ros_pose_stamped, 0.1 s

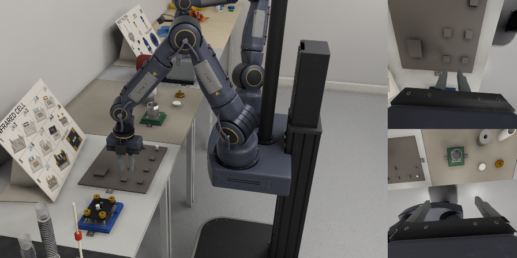R 329 -174 314, 0 0 -100, 0 -100 0, 110. L 421 280 75, 0 0 -100, -100 1 0, 24. Base. Camera -25 1389 900, 17 -85 -50, -98 -20 1
right_pose: {position: {x: 0.3291, y: -0.1741, z: 0.3140}, orientation: {x: 1.000, y: 0.000, z: -0.001, w: 0.001}}
right_gripper: {position: 0.1100}
left_pose: {position: {x: 0.4215, y: 0.2801, z: 0.0747}, orientation: {x: -0.702, y: 0.712, z: 0.000, w: 0.002}}
left_gripper: {position: 0.0235}
base: {forward: 0.0000, left: 0.0000, turn_left: 0.000}

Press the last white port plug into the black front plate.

right_pose: {position: {x: 0.3291, y: -0.1743, z: 0.3139}, orientation: {x: 1.000, y: 0.000, z: -0.001, w: 0.000}}
left_pose: {position: {x: 0.4128, y: 0.2260, z: 0.0731}, orientation: {x: -0.702, y: 0.712, z: -0.001, w: 0.000}}
